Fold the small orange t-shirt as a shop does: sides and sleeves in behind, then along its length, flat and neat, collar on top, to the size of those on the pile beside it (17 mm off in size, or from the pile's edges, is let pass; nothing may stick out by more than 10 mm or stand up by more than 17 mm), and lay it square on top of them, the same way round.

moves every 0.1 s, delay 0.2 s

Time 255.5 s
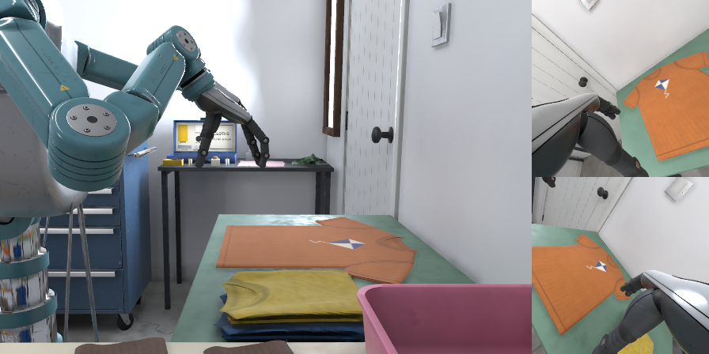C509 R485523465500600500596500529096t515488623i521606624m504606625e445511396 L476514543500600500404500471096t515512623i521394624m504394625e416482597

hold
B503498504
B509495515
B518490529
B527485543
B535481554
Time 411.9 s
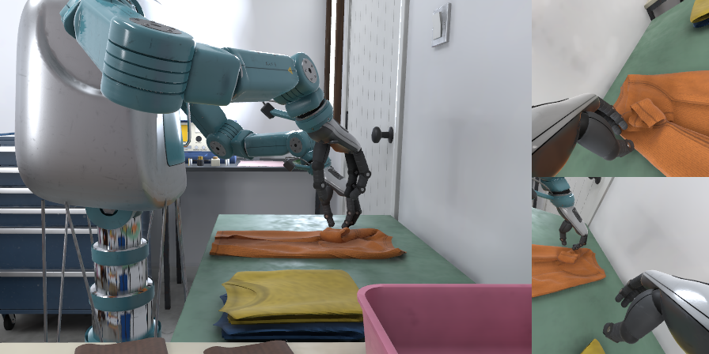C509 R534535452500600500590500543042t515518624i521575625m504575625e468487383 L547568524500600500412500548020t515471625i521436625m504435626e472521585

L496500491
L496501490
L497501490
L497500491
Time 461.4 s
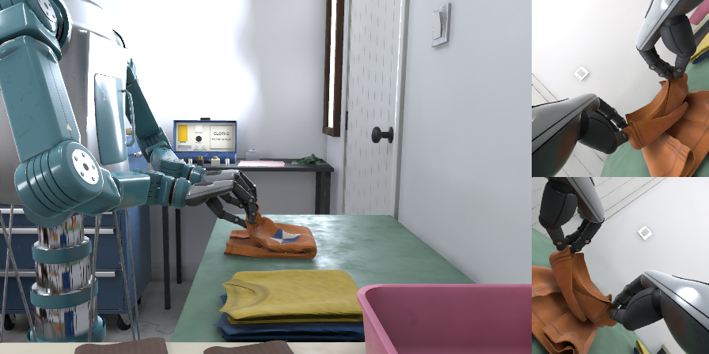C509 R490559489568573497573433514000t517541623i522556626m504556625e425525416 L491559527568573497429567521000t514455622i522444626m504452622e413527601

R491508500500500497500 L490508500500499498500
R490508501500499497500 L490508500500500498500e496501499
R491509501500499497500 L491509501500500497500e497501499
R491510500 L492510501500499497500
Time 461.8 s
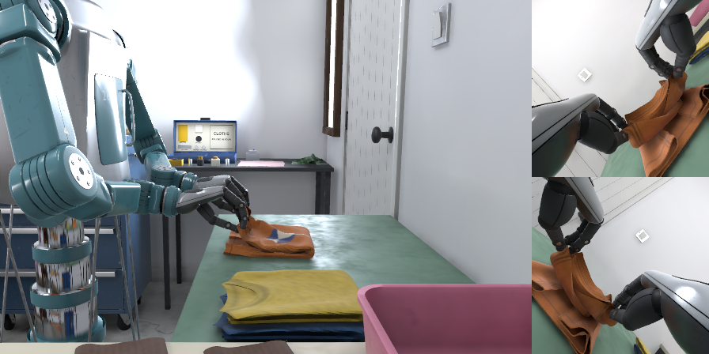C509 R486562489571570497570430514000t517541623i522556626m504556625e423527417 L487562527571570497431570520000t514455622i522444626m504452622e410528601

R493509500500500498500 L493509500
R494507500500500498500 L494507499500500498500
R496506500 L495506500
R497504500500500499500 L497505500
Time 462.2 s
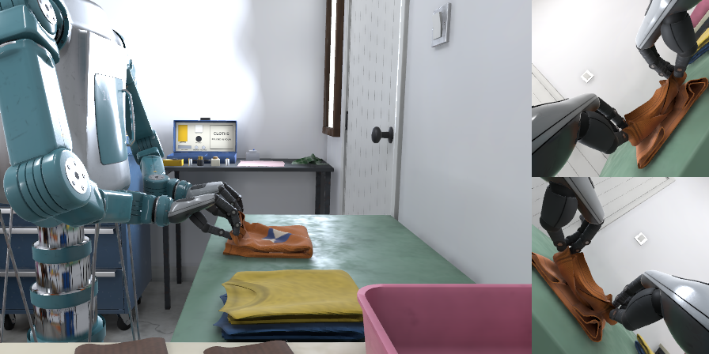C509 R482566490574568497567427515000t517541623i522556626m504556625e421528418 L483566527574567498434573520000t514455622i522444626m504452622e409529600

R499502500
L499501500
hold
hold
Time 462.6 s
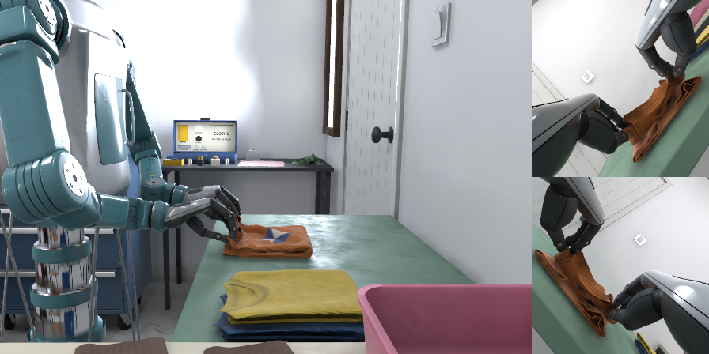C509 R482567490574567497567427515000t517541623i522556626m504556625e420528418 L482567527574567498435573520000t514455622i522444626m504452622e408529599

hold
hold
hold
L501499500
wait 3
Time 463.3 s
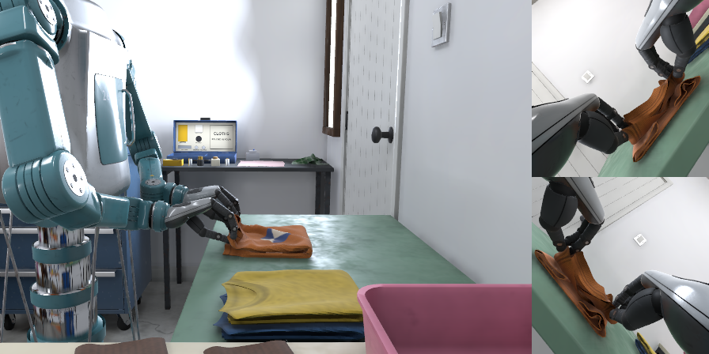C509 R482567490574567497567427515000t517541623i522556626m504556625e420528418 L482567527574567498434573520000t514455622i522444626m504452622e408529599

R498501500 L499501500499500499500
R497502500500500499500 L497502500
R496502500500500498500 L496502500500500498500
R496502500500499498500 L495502500
R496502500500499498500 L495502500500500498500
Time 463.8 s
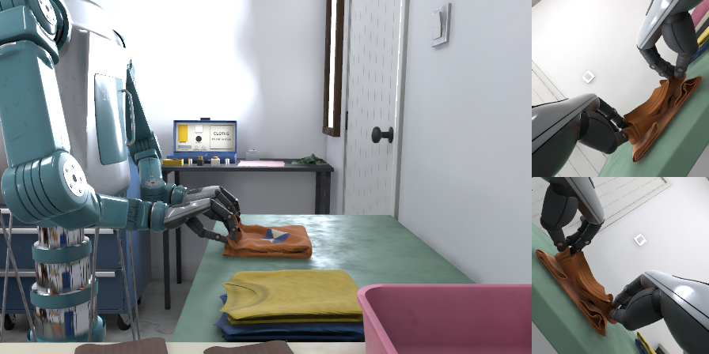C509 R481568490575566497566426515000t517541623i522556626m504556625e420528419 L481568527575566497436574519000t514455622i522444626m504452622e407529599

R496502500499500498500 L496501500t506472485i497527487
R496501500t502525488i498480491m500490495 L497501501500500499500t505480491i497521491m501503499
R497500500t499508497i499492497m500497498 L497500501t503495498i498509496m500496501
R498499500t499494501i501502499m500504500 Lt501509502i498497499m500489502
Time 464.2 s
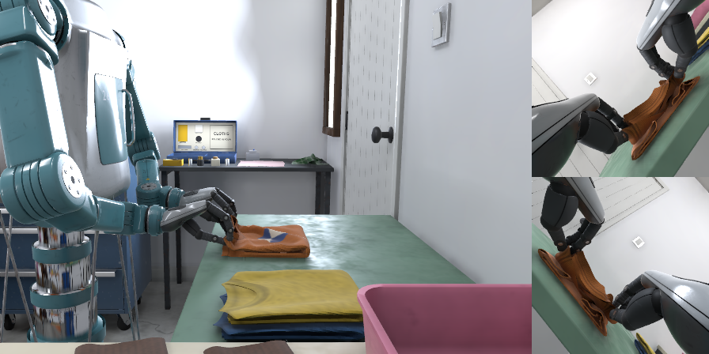C509 R479568490577564497564425516000t516541623i520557626m504556625e419529419 L480568527577564497437576519000t514455622i523444626m504452623e406530599

R498499500i502501500m500502500 L498500500t501507502i497500499m500493502
R497499500t499489501i501507500m500507500 L497500501t502513502i499495499m500490502
R496499500t499494501i500503500m500503500 L496499501t501509501i499496499m500495501
R496499500t500493500i500507500m500507500 L496499500t500510501i500492500m500492501
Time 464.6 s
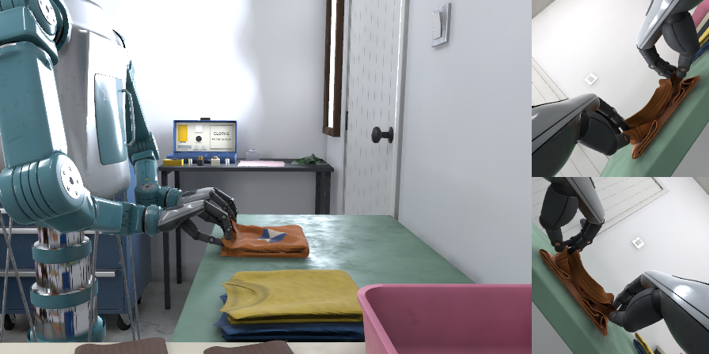C509 R478568490577564497564425516010t515535624i521559626m504559625e418529419 L479568528577564497438576520007t515464624i521442625m504442625e406529599

R497499500t500499500i500502500m500502500 L496499500t500502500i500497500m500497500
R496499500t500494500i500506500m500506500 L496499500t500505500i501494501m500494500
R496499500t500498500i500501500m500502500 L496499500t500501500i500498501m500498500
R496499499t500494500i500506500m500506500 L496499500t500506500i500494500m500494500
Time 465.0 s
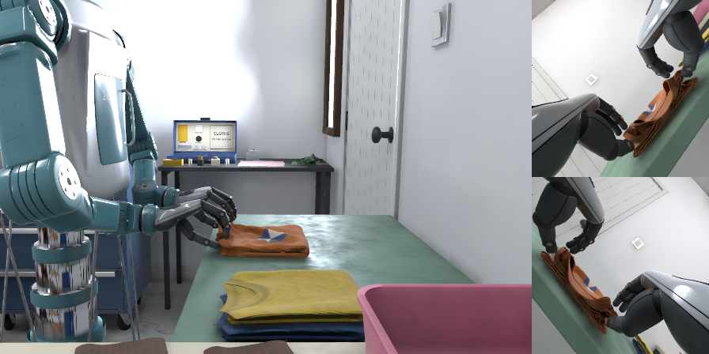C509 R476568490577564497564425516021t515529625i521565625m504565625e417529419 L477568528577564497437576520021t515472625i521435625m504435625e405529600

L497499500t500504500
R498500500
hold
hold
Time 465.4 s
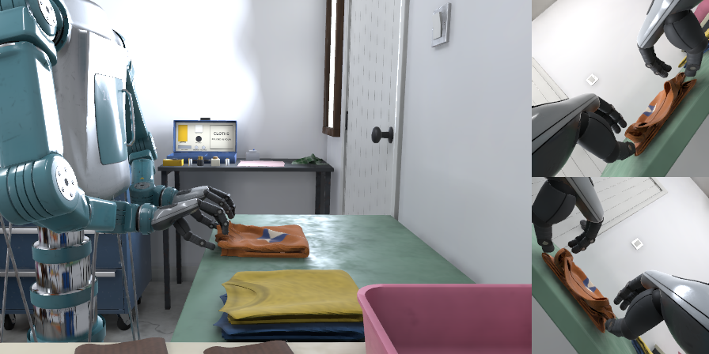C509 R475567489577564497564425516032t515524625i521571626m504571625e417529418 L476567528577564497438576520032t515477625i521430625m504430625e404529600

hold
Ri500499500m500499500
R500500500501500501500t500499500i500501500m500501500 L499500500499500501500t500501500i500499500m500499500
R500499501501499503500t500498500i500502500m500502500 L498500500499500502500t500502500i500498500m500498500
R500499501501498504500t500497500i500503500m500503500 L498500500499501504500t500503500i500497500m500497500
R499498501502498505500 L498499499499501505500i500498500
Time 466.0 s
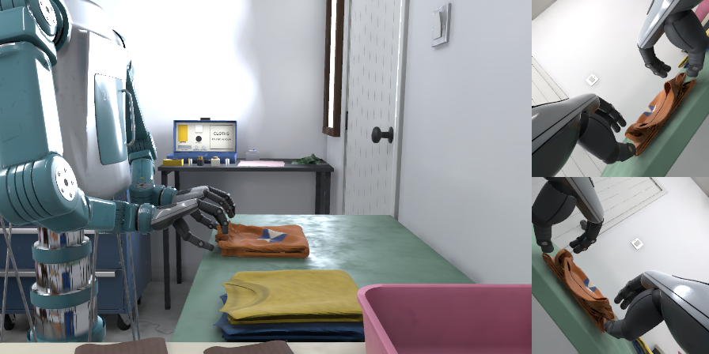C509 R475567490576565498565425515034t515523625i521571626m504571625e417529418 L475567528576565497437575519033t515477625i521429625m504429625e404529600

R498499501502498506500t500496500i500503500m500503500e504496494 L497498499499501507500t500504500i500497500m500497500
R498499502502498507500t501498500i500502500m500502500 L496498498498502508500t500502500
R498499502502497508500t501496500i500504500m500504500 L497499498498502508500t500504500i500496500m500496500
R498499501502497508500t500498500i500502500m500502500 L497499499498502508500t500502500i500498500m500498500
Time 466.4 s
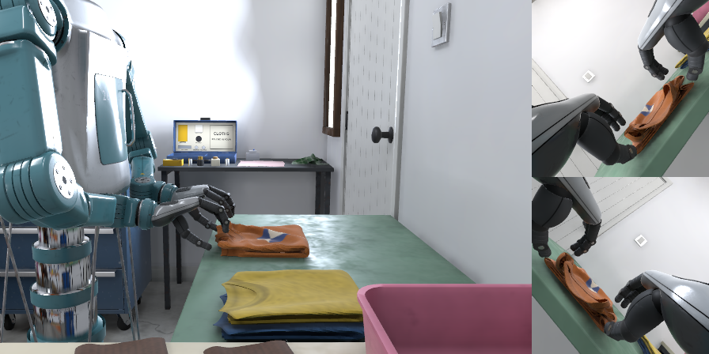C509 R474567490569572502571431516041t515519625i521575626m504575625e418527415 L474567527569572494430569519041t515481625i521425625m504425626e403528603

R498499500503497508500t500495500i500505500m500505500 L497499499498502508500t500505500i500495500m500495500
R497499501503497508500t500498500i500502500m500501500 L497498499498502508500t500502500i500498500m500498500
R498499500502497508500t500495500i500505500m500505500 L498498500498502508500t501506500i500495500m500495500
R498499500502498508500t500498500i500502500m500502500 L498499500498502508500t501502500i500499500m500499500e506495507
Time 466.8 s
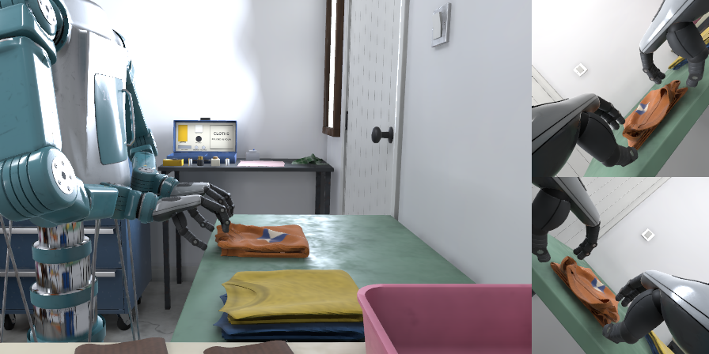C509 R472567491560580508578440517049t515515625i521579626m504579625e418525412 L472567526559580490422560519049t515485625i521421625m504421626e404527605

R498500500501499507500t500495500i500505500m500505500 L498501500499501507500t500505500i500495500m500496500
R498502501500500506500t500498500i500502500m500502500 L498502499500500506500t500502500i500498500m500498500
R498505501499501506500t500495500i500504500m500504500 L498505499501499505500t500505500i500496500m500495500
R498506501499501505500t500497500i500502500m500502500 L498506499501499505500t500502500i500498500m500498500
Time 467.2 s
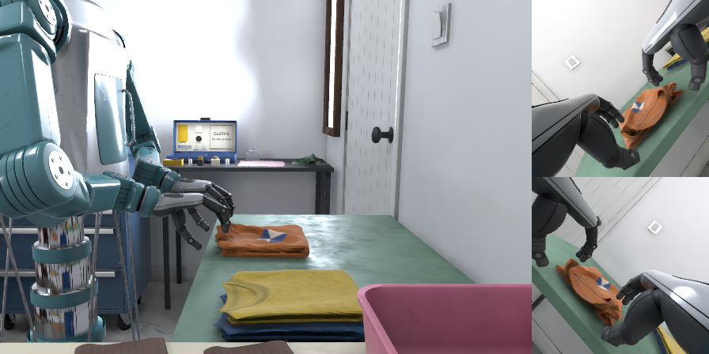C509 R471567491551586511584448517058t515511625i521583626m504583625e419524410 L471567526550586487417552520057t515489625i521417625m504417626e406525607

R499507500t500497500i500502500m500503500 L499507500501499504500t500503500i500497500m500497500
R500507500500500502500 L500506501
R500507500 L500507501
R500507499 L500507501
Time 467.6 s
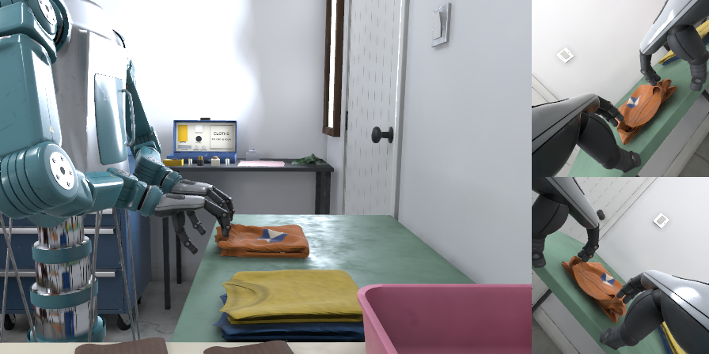C509 R471570491547588509586452517063t515508625i521586626m504586625e419525411 L470570526546588489414547519063t515492625i521414625m504414626e406526606

R499507499 L500507502
R499507499e502500501 L500508502
R500508499 L500508502
R501507499 L500507502
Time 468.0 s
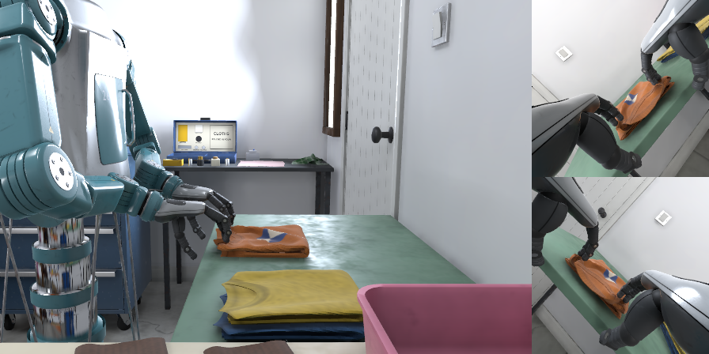C509 R470573491546588510587453517064t515508625i521586626m504587625e419525411 L470573527546588489414547519064t515493625i521413625m504413626e405526606

R500506499 L499507503
R500506499 L499506503
R500505499 L500504502
R500503499 L501503501
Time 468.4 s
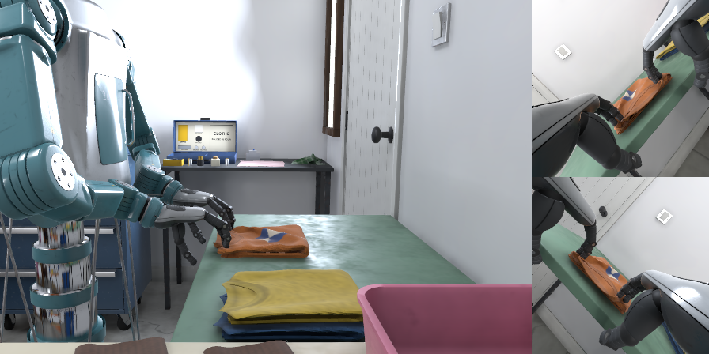C509 R470576491546588510587453517064t515507625i521586626m504587625e419525411 L470576528546588489414547519064t515493625i521413625m504413626e405526606

Li500501500
Ri499500500
hold
Rm501499500 Lm501501500
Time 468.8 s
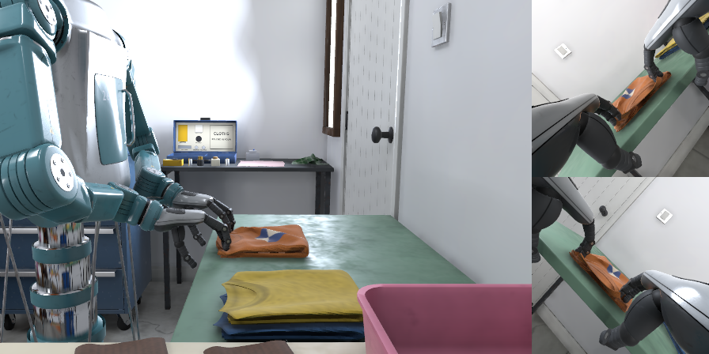C509 R470577490546588510587453517065t515507625i521587626m504587625e419525411 L470577528546588489414547519065t515493625i521413625m504413626e405526606

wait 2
R500501500 L500501500
R500502499500501499500 L500502500
R499502500 L499502500500500499500
R498502500499500499500 L498502500m500500499
R498502500500500498500 L497502500500500499500i500502501
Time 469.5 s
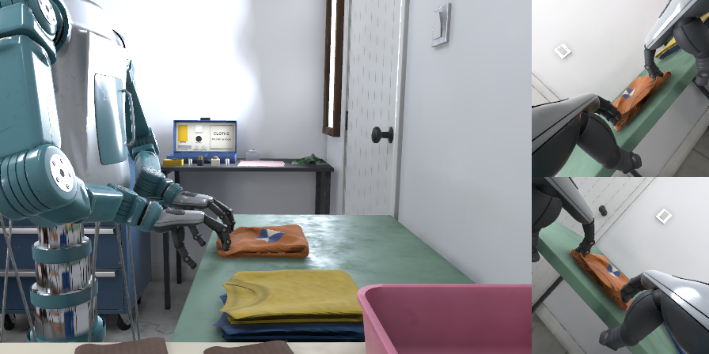C509 R470577490547588509586452516065t515507625i521587626m505587625e418525412 L470577528547588489415548519065t515493625i521413625m505413626e404527605

R497502500 L496502500500500499500
R495502500500500498500m499499500 L495502500500500498500m499501500
R494501500500500498500i501498500 L494501500500500498500
R493501500500500498500i501498499 L493501500499500498500e498500501
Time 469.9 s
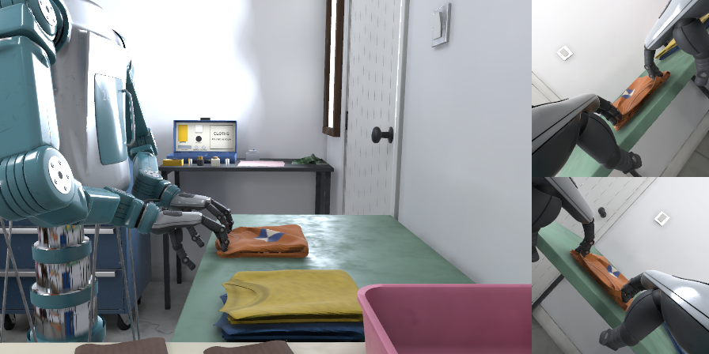C509 R469578490550586509585449516065t515507625i521588625m504587625e417526412 L468578528549586489416550519065t515493625i521412626m504413625e403527605

R492502500500500498500 L492502500499500498500i499503500
R491502500501500498500i500498500 L492502500500500498500m500502501
R492501500501500498500 L492502500500500498500
R493501500500500498500 L492502500i500503499
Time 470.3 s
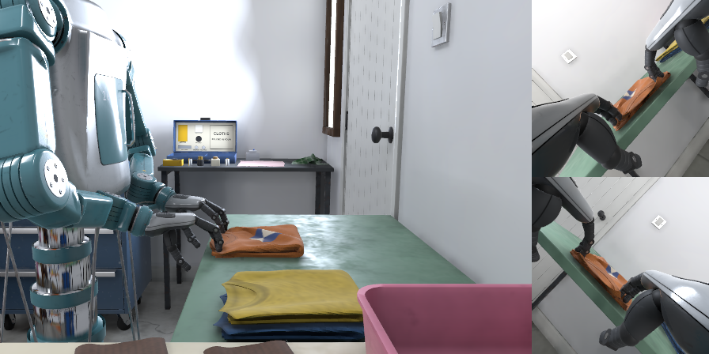C509 R466578490553585510583447516065t515507625i522587625m504587625e415527412 L465578528552585488418553519065t515493625i521413626m504413625e401527606

R493502500500500498500 L492502500499500498500
R493501500501500498500m501498500 L493501500
R494501500501500498500 L494502500500500498500
R495502500500500498500i499498500 L495502500500500498500m501502499
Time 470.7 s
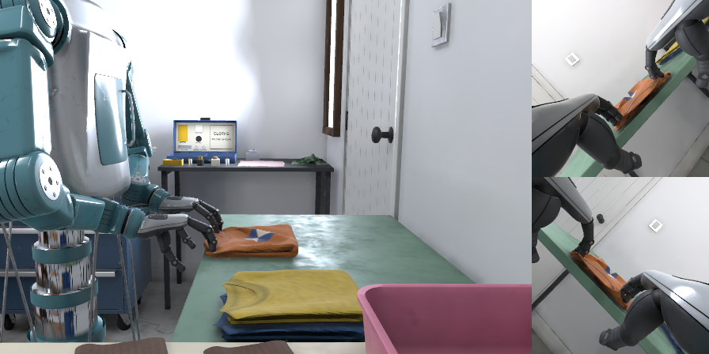C509 R463578490556582511581443515064t515507625i521586625m504586625e413527412 L462578528555583488419556518064t515493625i521414625m504413626e399527606

R497501501500500498500 Li500501500
L498501500499500499500
R500498500 L499499500
R500496500 L500496499
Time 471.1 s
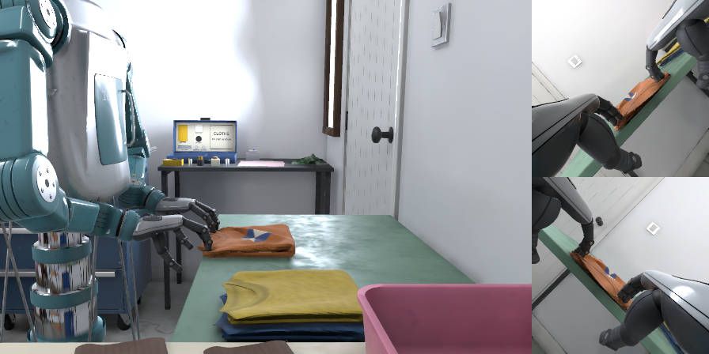C509 R462579491557581511580442515064t515507625i521585625m505586625e412528413 L461578528557581487421558518064t515493625i521414625m504414625e398527605

R500494500i500500501m500500499 L501493499m500501500
R501492500i500501501m500501500e504497497 L501492499i500500501
R502490499i500501500e505497497 L502490499i500499501m500499501
R503489500 L503489499i500499500
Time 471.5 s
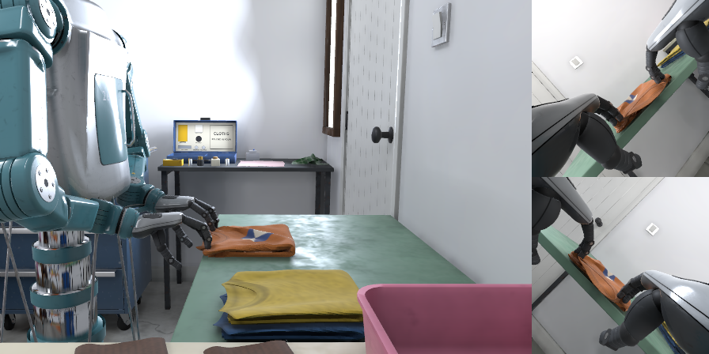C509 R462576490557581511580442515064t515507625i521586626m505586625e412527412 L461576528557581487421558518063t515493625i521415626m504415625e398527606

R503490500 L503490499m500499500
R504493500 L503493499
R505496500 L505496499i500499500
R505498500 L506498499
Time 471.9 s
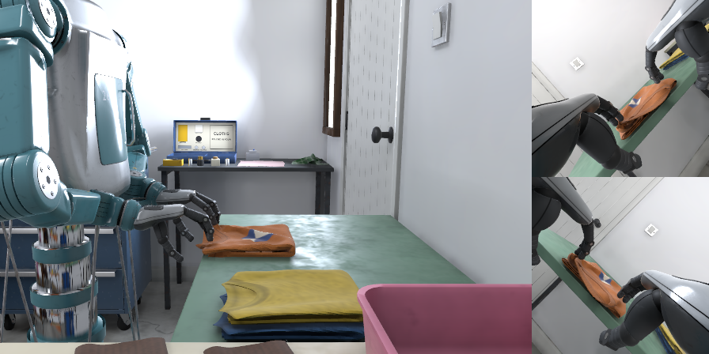C509 R463572490557581511580442515064t515507625i521586625m505586625e413526411 L462572527557581487421558518064t515493625i521414625m504414625e398527607

R506499500 L507499499
R507499500 L507499500
R506500501 L505500500
R504500500 L503500500
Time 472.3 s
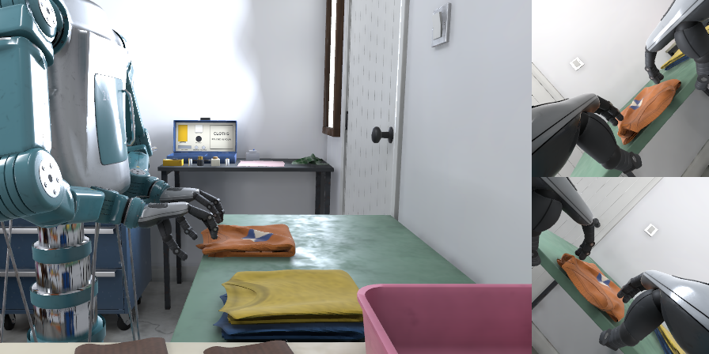C509 R466571490557581511580442515064t515507625i521586625m505586625e415526411 L465571527557581487421558518064t515493625i521413625m504413625e400527606

R502500500 L502500499
hold
L500500500
hold
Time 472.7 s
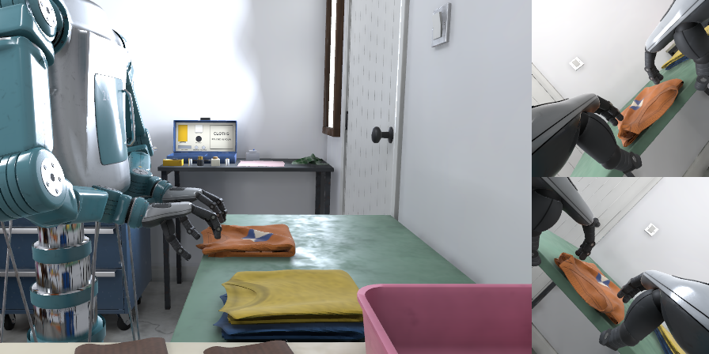C509 R467571491557581511580442515064t515507625i521586625m505586625e415526411 L466571527557581487421558518064t515493625i521413625m504413625e400527606

hold
R501501500 L501501500
R503502500 L502502501
R505503500 L503503501
R506504500 L503504500501500499500
R505505500500499499500 L503505500
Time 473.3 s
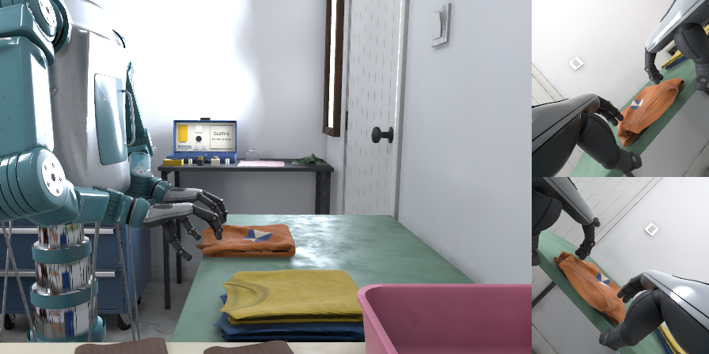C509 R468572490557581511580442515064t515507625i521586625m505586625e415526411 L467572527557581487421558518064t515493625i521413625m504413625e400527606

R504505500 L502506500e505500499
R502506500 L501506500
R501507499501500500500 L501508500
R500508499501500499500 L500508501499501499500
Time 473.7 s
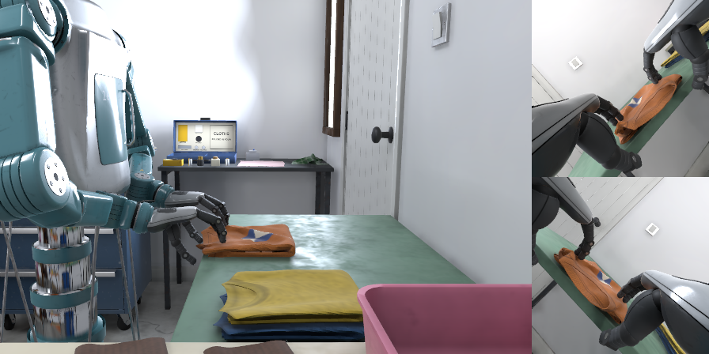C509 R470575490558581511579441516064t515507625i521586625m505586625e416526412 L468575527558581488421559518064t515493625i521413625m504413625e402527605

R500509499 L500508501
R500507500 L499507501
R500505500500500499500 L500505500500500499500
R499504500500500498500 L499504500500500498500t500496500i500503500m500502500
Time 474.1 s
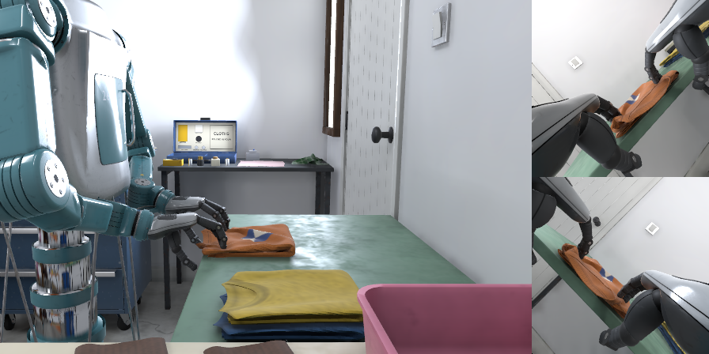C509 R470578490559580512578440516064t515507625i521586625m505586625e415527413 L468578527558580486422560518065t515493625i521413625m504413625e402527604

R498503500500500497500 L498503500500500497500t500499500i500501500
R497502500501500497500t500504500i500497500m500498500 L497502500499500497500t500496500i500503500
R496501500501500496500t500501500i501498500 L497502500499500496500t500499500i500501500m500502500
R496501500501500495500t500504500i500496500 L497502500499500496500t500496500i500503500
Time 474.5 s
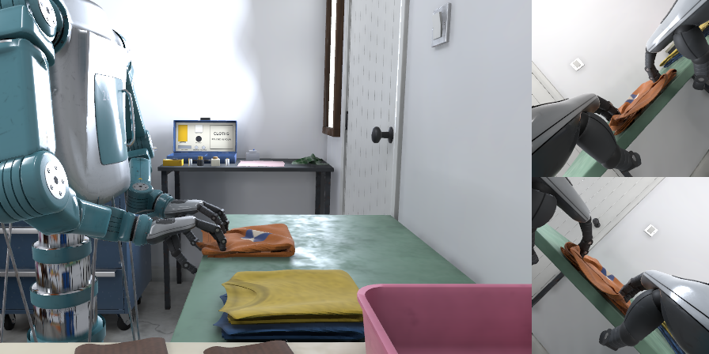C509 R469579490562577512576437515064t515508625i521586625m505587625e415528414 L467579527562577486425563518062t515491625i521415625m504414625e401528604

R496502501501500496500t501511499i500492500m500495499e501502503 L498502500499499496500t500500499i500502500m500502500
R497502500501500496500t500502500i500498500m500499500 L498501500499499495500t500497500i500503500
R498501500501500495500t500507500i500494500m500496500 L498501499499500495500t500492500i500506500m500504500
R497501500501500495500t500496500i500501500m499498500 L498501499499500495500t500499500i500501500m500501500
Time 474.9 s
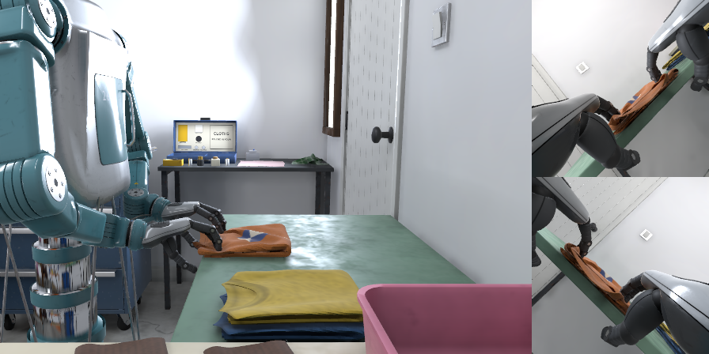C509 R468579490567573513571431514053t516515624i521582625m505584625e414528415 L466579527567573485429569516058t515489624i521416625m504414625e400529602

R497501500501500495500t500497500i500499500 L498501500499500495500t500496500i500503500m500502500
R497502500501499496500m500498500 L497502500499500496500t500504500i500501500m500503500
R497501500501499496500t500499500i500498500 L497501499499500496500t500502500i500502500
R497501500501500495500t500505500m500499500 L498501499499499495500m500504500
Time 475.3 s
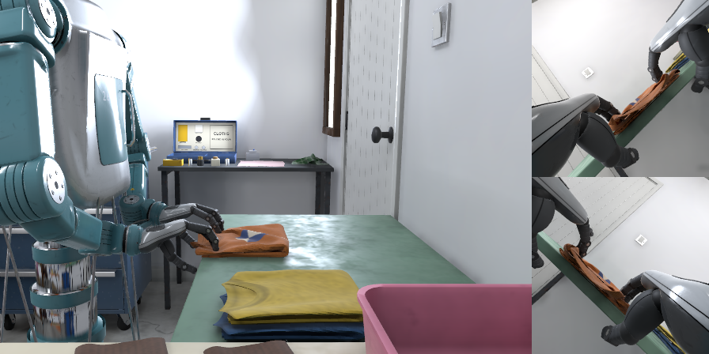C509 R467579491572567515566426513055t515513624i521582625m504582625e413529416 L466579527572568484434574515052t515485624i521418625m504416625e399530601

R497501500501500495500t500502500i500498500m500498500 L498501500499499495500t500499500i500502500
R497501500501500495500t500504500i500497500 L498501500499500495500t500497500i500502500m500501500
R497501500501500495500t500509499i500493499m500496499 L498501500499500495500t500491499i500505499m500502499
R497501501501500495500t500501500i500499500m500499500 L498501499499500495500t500499500i500501500m500501500
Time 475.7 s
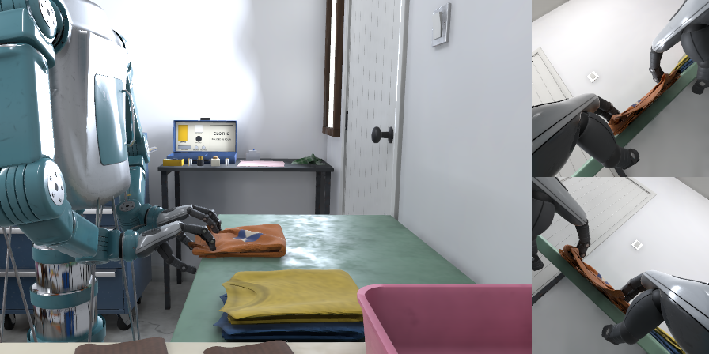C509 R466579491578561516559421512049t515516624i521580625m504581625e412530418 L465579527578561483441579514050t515485624i521420625m504419625e399531599

R497501500501500496500t500505500i500496500m500497500 L497501499499500496500t500494500i500505500m500504500
R497501500501500496500t500496500i500499500 L497501499499500496500t500503500i500501500m500502500
R498500500501500495500t500498500i500498500 L498501500499500495500t500498500i500502500m500501500
R498501500501500495500m500498500 L498501500499500495500t500502500m500503500
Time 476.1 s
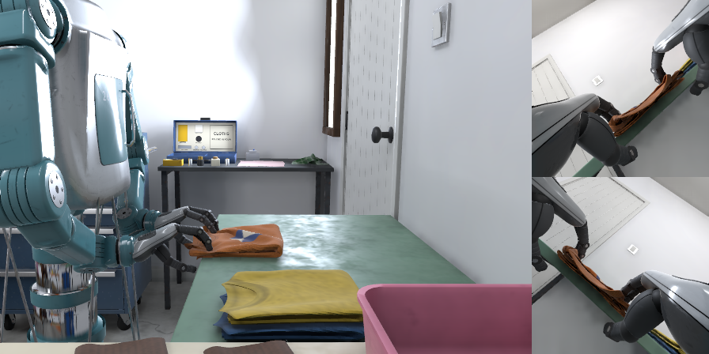C509 R465580491582555517554416511044t515519624i521577625m504578625e411531420 L464580526582555482446583512045t515481624i521422625m504421625e399532596

R498501500501499496500m500498500 L498500500499500496500
R498500500500500497500i500498500m500498500 L499500500499499497500t500498500i500502500m500501500
R499500500500500498500m500498500 L499501500t500501500i500501500m500502500
L499501500500500499500
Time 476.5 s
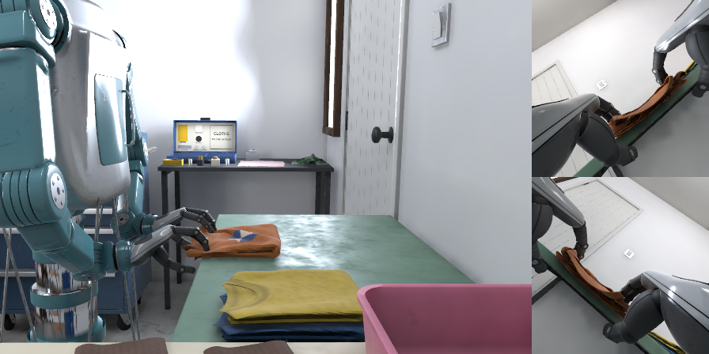C509 R464579491585550518549414511044t515518624i521577625m504577625e411532422 L463580527585550482451586511044t515482624i521423625m504422625e399533594

L500500500m500503500
hold
Lm499502499
hold
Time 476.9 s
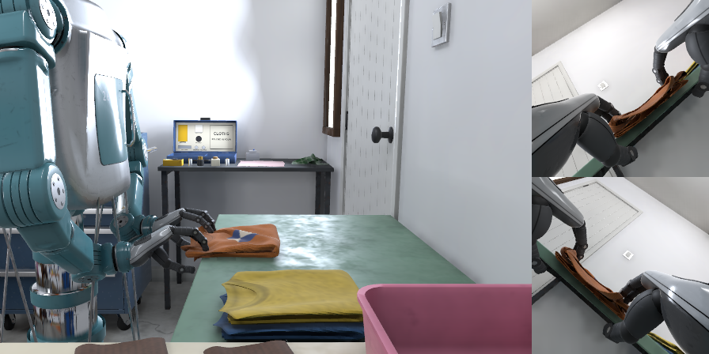C509 R464579491585550518549413511044t515518624i521576625m504576625e411532422 L463579526585550482452587511044t515483624i521424625m504424626e399533594

R500499500i501499500 L500499500
R500497500 L500497500
R500494500 L500495500
R501493500i499500500 L500493499m501501500
R502494500m500501500 L501494499500500501500m501500500
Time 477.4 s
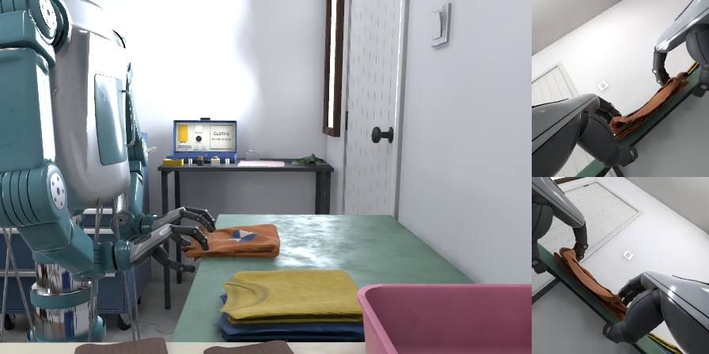C509 R464578491585550518549413511043t515518624i522575625m504576625e411532422 L463578526585550482451587511043t515483624i521424625m503425625e399532595

R502496500 L502495500
R503498500 L503497500
R505499500 L504499500
R505501500 L504501500
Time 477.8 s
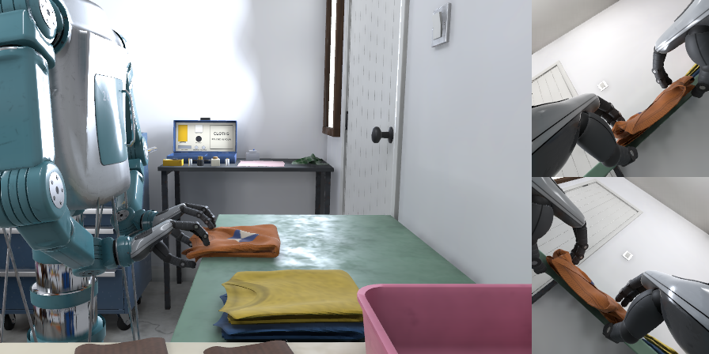C509 R465576491585550518549413511044t515518624i521576625m504577625e411531420 L464576526584550482451586511043t515483624i521424625m504425625e399532596

R504502500 L503502500
R503503500 L502504500
R501505500 L501505500
R500506500 L500506500
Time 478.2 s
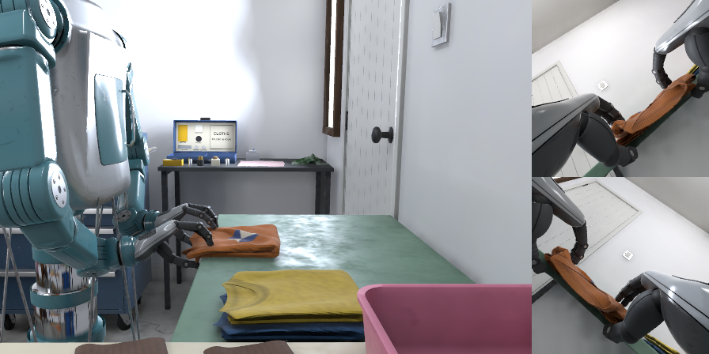C509 R467577491585550518549413511044t515518624i521576625m504577625e412532421 L465577526585550482451586511043t515483624i521424625m504424625e400532595

R500507500 L500506500
R500506500 L500505500
Rm500499500 L500503500
R499502500 L499502500t500499500i500501500
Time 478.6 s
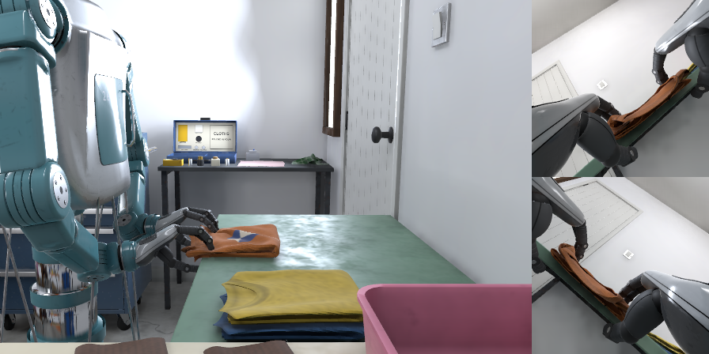C509 R467580491585550518548413511044t515518624i521576625m504577625e412532423 L465580526585550482451586511044t515483624i521424625m504424625e400533594

R497501500i501499500 L498501500
R496500500t500501500m500498500 L497500500t500497500i500502500
R495500500 L496500500t500494499i500505499m500502500
R495500500 L496500500t500498500i500502500m500501500
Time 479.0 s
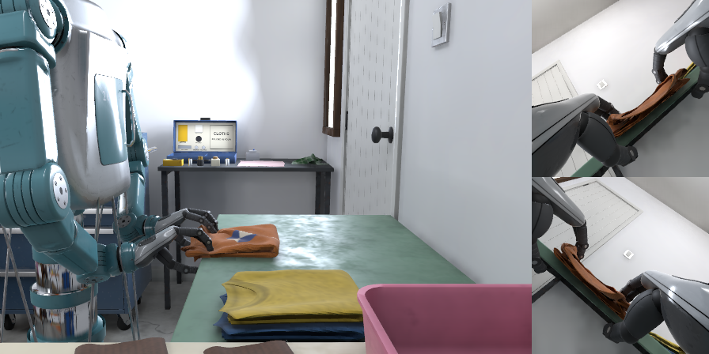C509 R466580491585550518549413510044t515518624i521576626m504577626e411532423 L465580526585550482451586511043t515482624i521424625m504423625e399533594

R495500500 L496500500t500502500i501500500
R497500500m500498499 Li500499500m500502500
Ri499498499
hold
